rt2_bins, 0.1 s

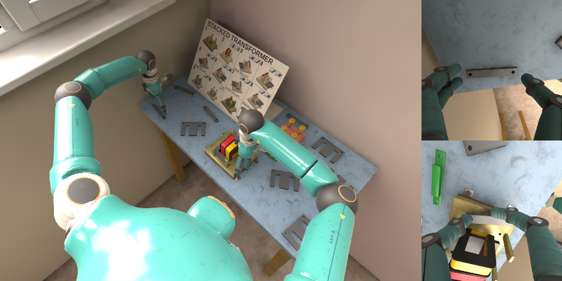R 439 28 67, -2 0 -100, -99 -13 2, 54, tips 0 -39 145, 12 6 140, -12 57 146. L 522 483 53, 0 1 -100, -51 -86 -1, 90, tips 0 54 146, 12 -53 147, -12 -53 147. Base. Camera 11 -130 916, 44 31 -84, 51 -86 -6

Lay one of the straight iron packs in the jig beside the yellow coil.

0 132 131 128 127 128 112 177 128 128 128 128 128 128 128 128 128 128 128 128 128 128 128 72 128 128 128 128 128 128 128 128 128 128 128 128
